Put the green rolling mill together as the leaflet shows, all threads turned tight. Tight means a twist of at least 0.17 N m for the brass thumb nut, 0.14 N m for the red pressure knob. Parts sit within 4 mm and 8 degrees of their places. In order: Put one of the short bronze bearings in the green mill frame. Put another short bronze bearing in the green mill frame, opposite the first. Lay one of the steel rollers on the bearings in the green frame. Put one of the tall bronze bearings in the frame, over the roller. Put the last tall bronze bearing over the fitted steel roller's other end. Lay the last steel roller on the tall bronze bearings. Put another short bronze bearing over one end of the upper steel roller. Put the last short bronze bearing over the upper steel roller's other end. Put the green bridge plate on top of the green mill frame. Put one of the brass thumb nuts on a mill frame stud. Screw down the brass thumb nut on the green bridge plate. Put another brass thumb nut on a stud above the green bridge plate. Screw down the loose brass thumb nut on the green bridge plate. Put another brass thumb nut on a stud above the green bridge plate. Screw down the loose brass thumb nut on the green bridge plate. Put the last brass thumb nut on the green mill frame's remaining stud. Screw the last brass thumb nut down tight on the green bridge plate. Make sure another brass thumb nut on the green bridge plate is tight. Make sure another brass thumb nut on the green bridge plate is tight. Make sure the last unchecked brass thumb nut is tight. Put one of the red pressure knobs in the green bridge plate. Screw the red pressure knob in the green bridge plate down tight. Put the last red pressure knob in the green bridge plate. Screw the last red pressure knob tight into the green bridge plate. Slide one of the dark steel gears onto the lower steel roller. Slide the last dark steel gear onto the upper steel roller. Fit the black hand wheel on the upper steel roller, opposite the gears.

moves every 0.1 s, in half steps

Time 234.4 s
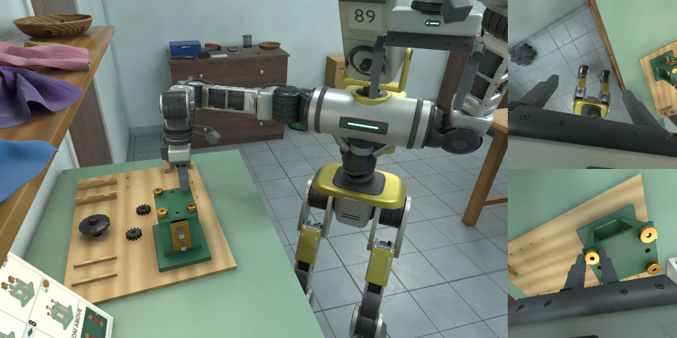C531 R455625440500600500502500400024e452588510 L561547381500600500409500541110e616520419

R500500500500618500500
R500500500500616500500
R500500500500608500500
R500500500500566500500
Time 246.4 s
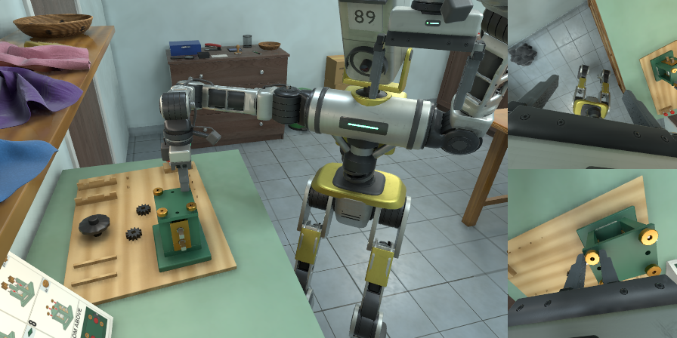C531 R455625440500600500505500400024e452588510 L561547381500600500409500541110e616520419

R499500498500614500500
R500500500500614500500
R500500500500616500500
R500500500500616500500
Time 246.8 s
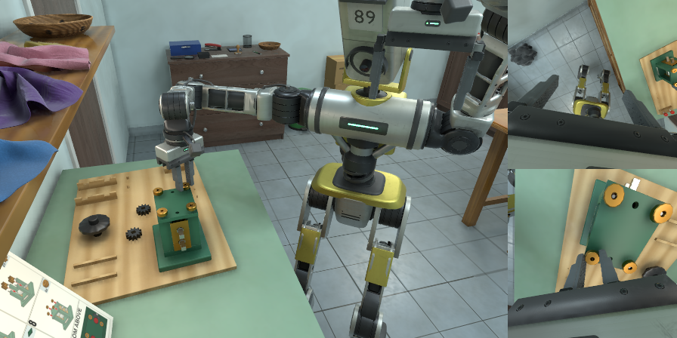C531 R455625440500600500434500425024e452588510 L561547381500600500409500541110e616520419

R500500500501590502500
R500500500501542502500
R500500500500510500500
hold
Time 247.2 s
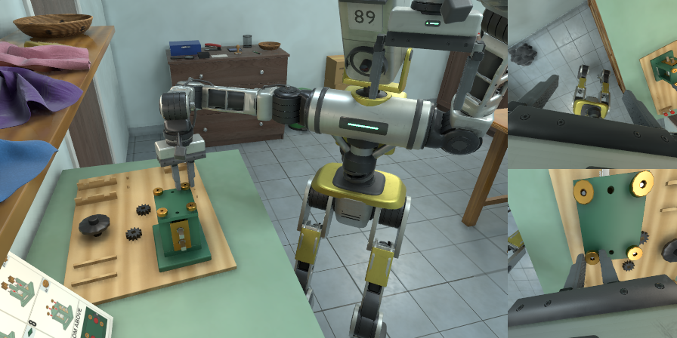C531 R455625440500600500409500458024e452588510 L561547381500600500409500541110e616520419

hold
R500500500500500500510
R500500500500500500508
hold
hold
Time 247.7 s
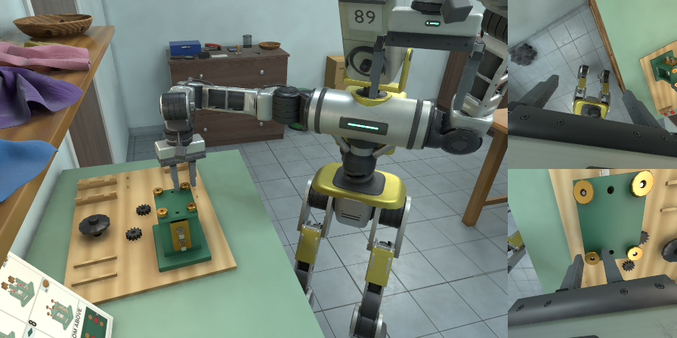C531 R455625440500600500409500458032e452588510 L561547381500600500409500541110e616520419

R500500500500474500500
R500500500500428500500
R500500500500396500500
R500500500500388500500
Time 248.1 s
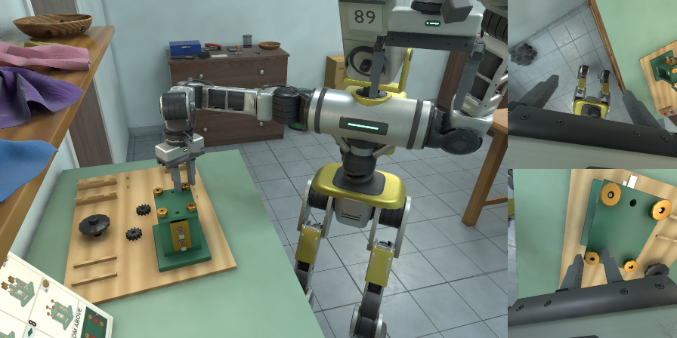C531 R455625440500600500438500421032e452588510 L561547381500600500409500541110e616520419

R500500500500386500500
R500500500500386500500e503496501
R500500500500386500500
R500500500500386500500
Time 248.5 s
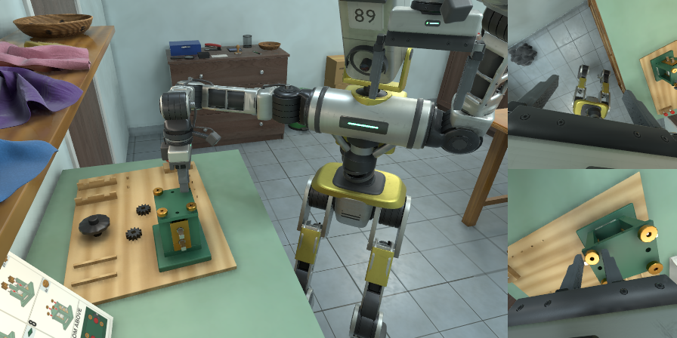C531 R455625440500600500521500402032e452588510 L561547381500600500409500541110e616520419

R500500500500386500500
R500500500500386500500
R500500500500386500500
R500500500500386500500
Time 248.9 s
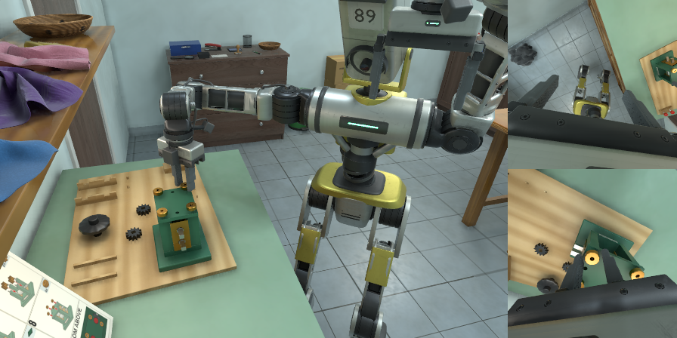C531 R455625440500600500588500453032e452588510 L561547381500600500409500541110e616520419

R500500500502388499500
R500500500502388499500
R500500500500386500500
R500500500500386500500e501494502 Le500502500
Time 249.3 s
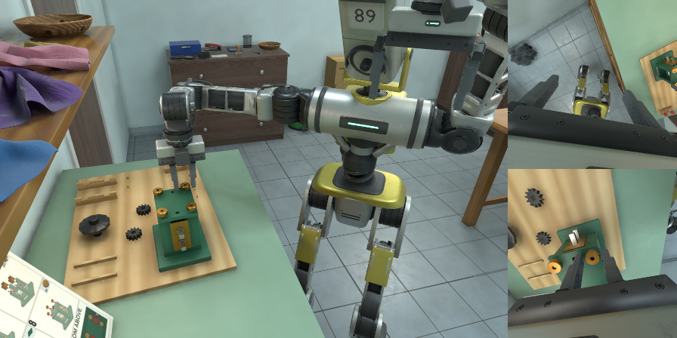C531 R455625440500600500596500527032e452589510 L561547381500600500409500541110e616520419

R500500500500386500500
R499498498500386500500
R500500500500386500500
R500500500500386500500
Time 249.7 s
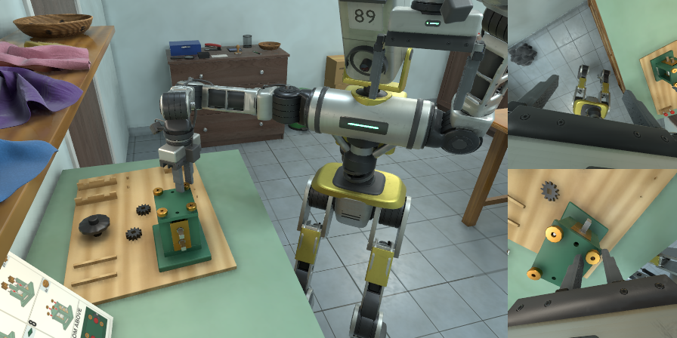C531 R455625440500600500531500595032e452588510 L561547381500600500409500541110e616520419

R500500500502386499500
R500500500502386499500
R500502500500386500500
R500500500500388500500
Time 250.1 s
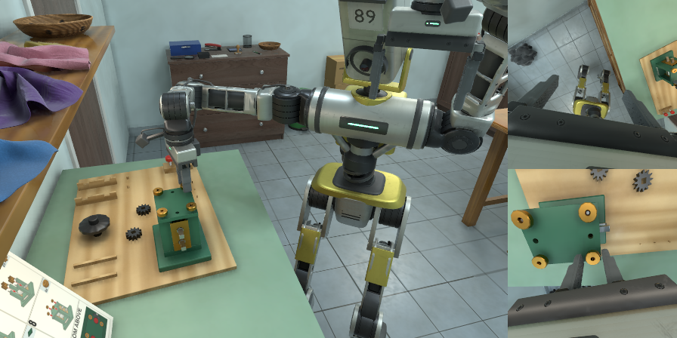C531 R455625440500600500447500585032e452588510 L561547381500600500409500541110e616520419

R500500500500414500468
R500500500500458500500
hold
hold
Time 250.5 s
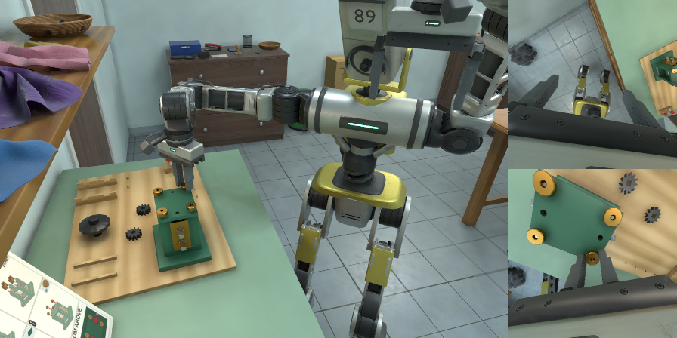C531 R455625440500600500418500557024e452588510 L561547381500600500409500541110e616520419

R502500499500526500500
R502500499500572500500
R502500499500604500500
R502500499500614500500
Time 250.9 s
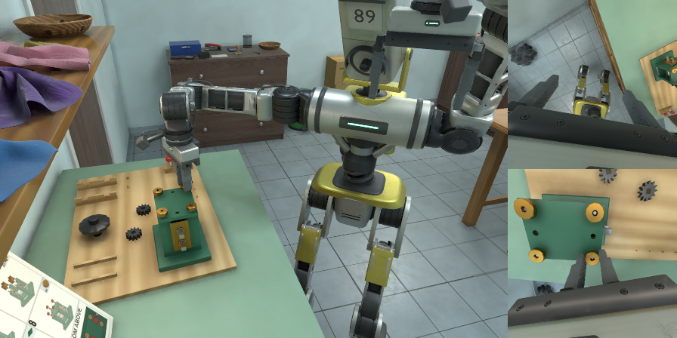C531 R455625440500600500444500583024e452589510 L561547381500600500409500541110e616520419

R502500499500614500500e501494502 Le500502500
R502500499500614500500
R502500499500614500500
R502500499500614500500
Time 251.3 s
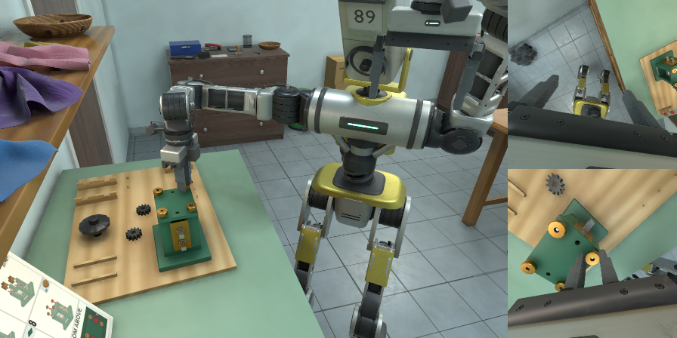C531 R455625440500600500527500596024e452588510 L561547381500600500409500541110e616520419

R502500499498616501500
R502500499498616501500
R501500497500614500500
R501500497500614500500
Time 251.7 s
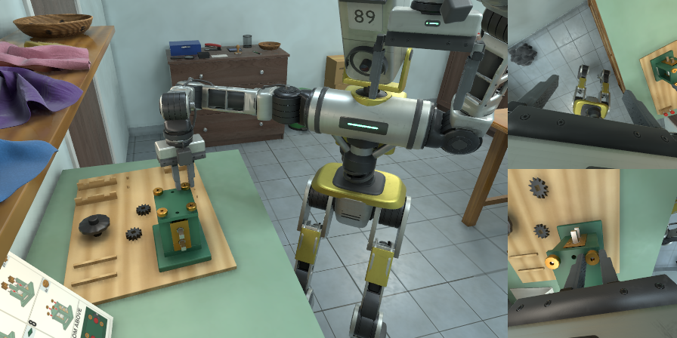C531 R455625441500600501595500531024e452588510 L561547381500600500409500541110e616520419

R501500497498614501500
R501500497498614501500
R501500497498614501500
R501500497498614501500
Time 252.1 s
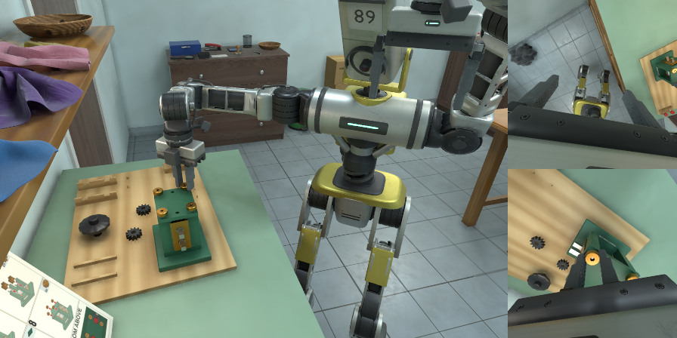C531 R456625441500600500585500447024e452588510 L561547381500600500409500541110e616520419

R499500498498614501500
R499500498498614501500
R499500498500614500500e500492500 Le498500501
R499500498500614500500
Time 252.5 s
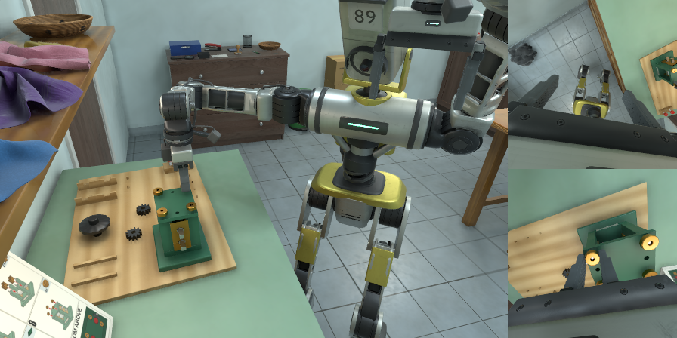C531 R456625440500600500514500401024e452588510 L561547381500600500409500541110e616520419

R499500498501614502500
R499500498501614502500
R499500498500614500500
R500500500500614500500
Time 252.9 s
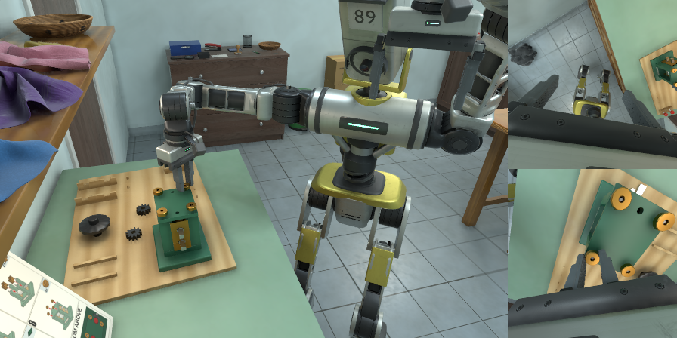C531 R456625440500600500433500426024e452588510 L561547381500600500409500541110e616520419

R500500500500588500500
R500500500500542500500
hold
hold
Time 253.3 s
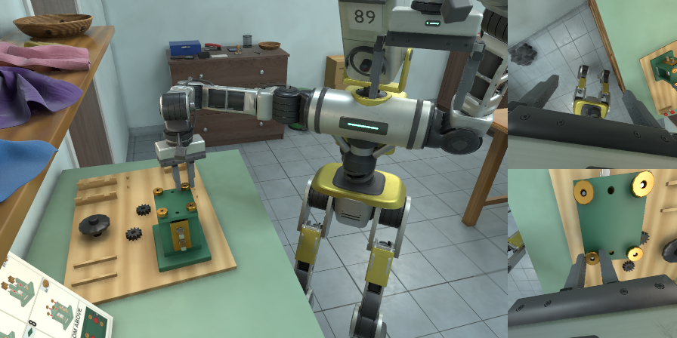C531 R456625440500600500409500458024e452588510 L561547381500600500409500541110e616520419

R500500500500500500510
R500500500500500500509
hold
hold
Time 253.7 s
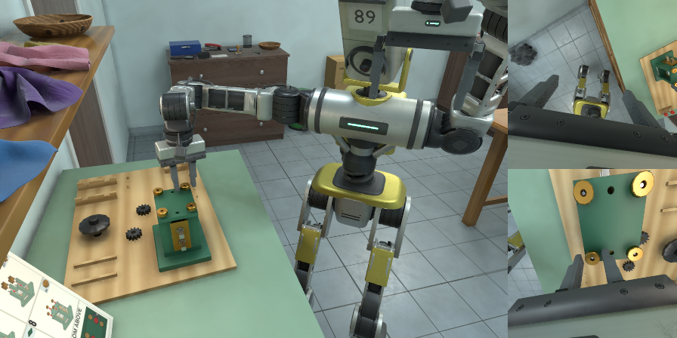C531 R456625440500600500409500458033e452588510 L561547381500600500409500541110e616520419

R500500500500492500500
R500500500500452500500
R500500500500408500500
R500500500500390500500
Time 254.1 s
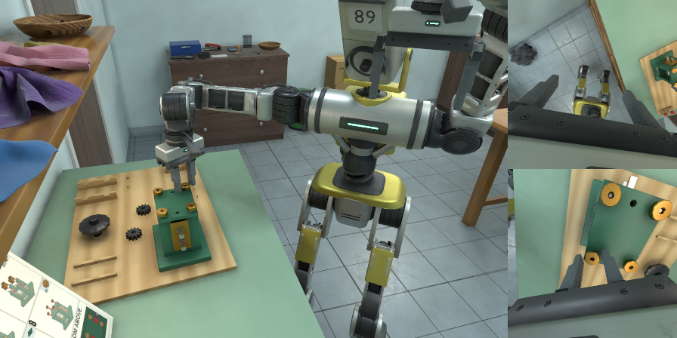C531 R456625440500600500430500428033e452588510 L561547381500600500409500541110e616520419

R500500500500386500500
R500500500500386500500
R500500500500386500500
R500500500500386500500
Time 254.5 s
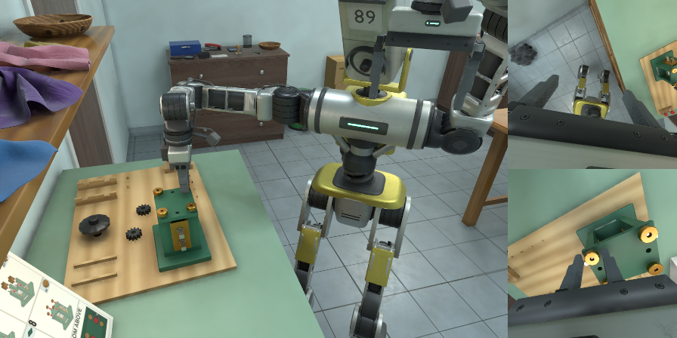C531 R456625440500600500521500402033e452588510 L561547381500600500409500541110e616520419

R500500500500386500500
R500500500500386500500
R500500500500386500500e503496501
R500500500500388500500
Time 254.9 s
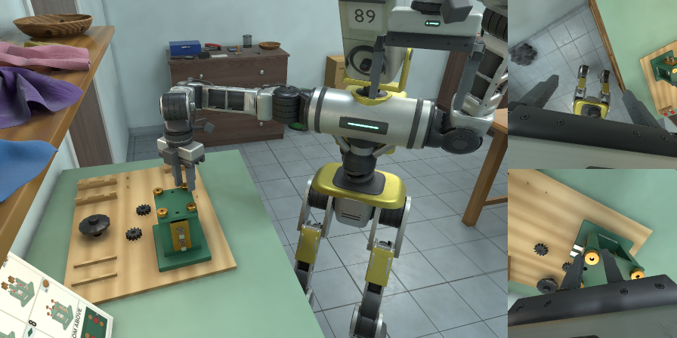C531 R456625440500600500588500453033e452588510 L561547381500600500409500541110e616520419

R500500500500388500500
R500500500500386500500
R500500500500386500500
R500500500500386500500
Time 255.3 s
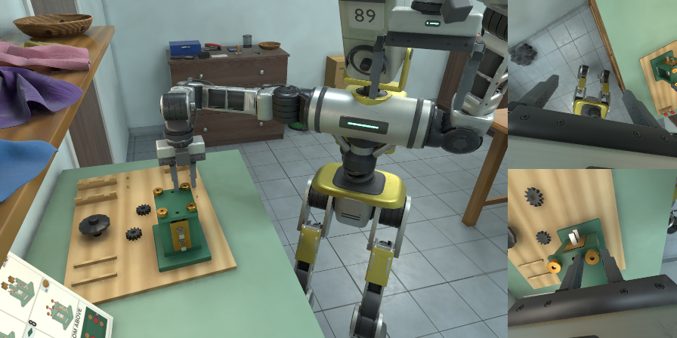C531 R456625440500600500593500537033e452588510 L561547381500600500409500541110e616520419

R500500500500386500500
R500500500502386499500
R500500500502386499500
R500500500500386500500
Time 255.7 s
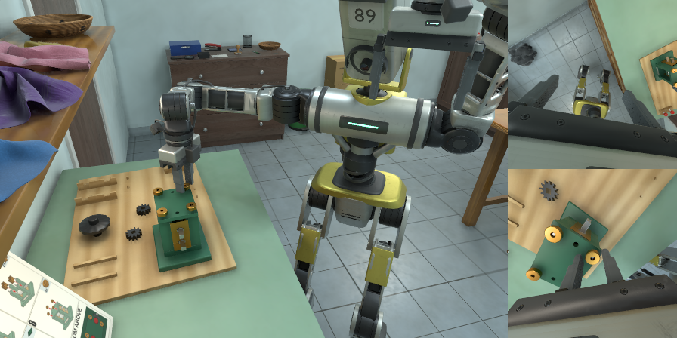C531 R456625440500600500531500595033e452589510 L561547381500600500409500541110e616520419

R500500500500386500500e502494503 Le500502500
R500500500500388500500
R500498500500388500500
R500500500502386499500
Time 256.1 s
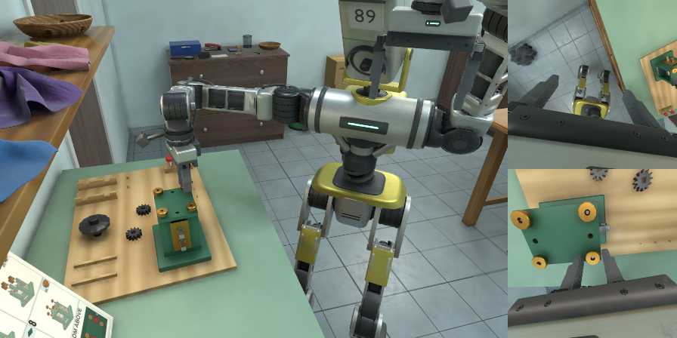C531 R456625440500600500447500585033e452588510 L561547381500600500409500541110e616520419

R500500500502394499467
R500500500500434500500
hold
hold
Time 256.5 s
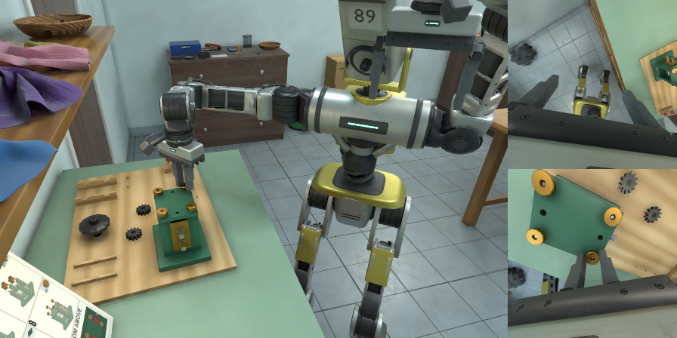C531 R455625440500600500418500558024e452588510 L561547381500600500409500541110e616520419

R500500500500508500500
R500500500500544500500
R500500500500584500500
R502500499500604500500
